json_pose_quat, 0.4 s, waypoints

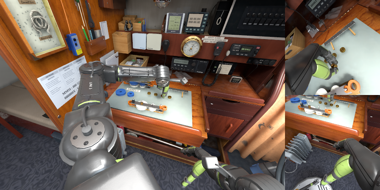R 282 141 63, -42 30 -86, 73 67 -12, 96, tips 15 -12 123, 21 106 124, 4 106 125, -13 107 122, -28 104 102. L 464 486 87, 0 0 -100, -74 -67 -1, 7, tips 15 -34 124, 24 -54 125, 7 -58 126, -10 -43 56, -22 -42 51. Base. Head 59 38. Camera 66 77 530, 40 67 -62, 86 -51 0
{"right": {"position": [0.282, 0.141, 0.063], "rotation": [0.263, -0.402, -0.875, -0.051], "gripper": 0.096, "thumb": [0.015, -0.012, 0.123], "index": [0.021, 0.106, 0.124], "middle": [0.004, 0.106, 0.125], "ring": [-0.013, 0.107, 0.122], "little": [-0.028, 0.104, 0.102]}, "left": {"position": [0.464, 0.486, 0.087], "rotation": [0.003, -0.913, 0.408, -0.002], "gripper": 0.007, "thumb": [0.015, -0.034, 0.124], "index": [0.024, -0.054, 0.125], "middle": [0.007, -0.058, 0.126], "ring": [-0.010, -0.043, 0.056], "little": [-0.022, -0.042, 0.051]}, "base": [0.000, 0.000, 0.000], "head": [1.037, 0.672]}

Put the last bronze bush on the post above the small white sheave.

{"right": {"position": [0.281, 0.141, 0.064]}, "left": {"position": [0.388, 0.483, 0.091], "rotation": [0.001, -0.913, 0.408, 0.000], "gripper": 0.000, "thumb": [0.015, -0.047, 0.120], "index": [0.023, -0.051, 0.124], "middle": [0.006, -0.051, 0.122], "little": [-0.021, -0.041, 0.051]}}
